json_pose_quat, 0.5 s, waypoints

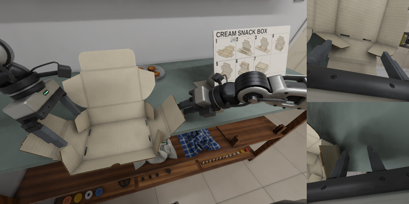R 393 -193 54, 49 49 -72, -2 -82 -58, 40. L 376 167 91, -10 -25 -96, -99 3 10, 108. Base. Camera 121 -19 363, 72 -17 -67, -23 -97 0
{"right": {"position": [0.393, -0.193, 0.054], "rotation": [0.290, -0.922, 0.087, -0.241], "gripper": 0.040}, "left": {"position": [0.376, 0.167, 0.091], "rotation": [0.126, 0.695, -0.706, 0.054], "gripper": 0.108}, "base": [0.000, 0.000, 0.000]}

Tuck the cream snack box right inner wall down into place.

{"right": {"position": [0.393, -0.193, 0.053]}, "left": {"position": [0.350, 0.157, 0.079], "rotation": [0.119, 0.631, -0.765, 0.058]}}
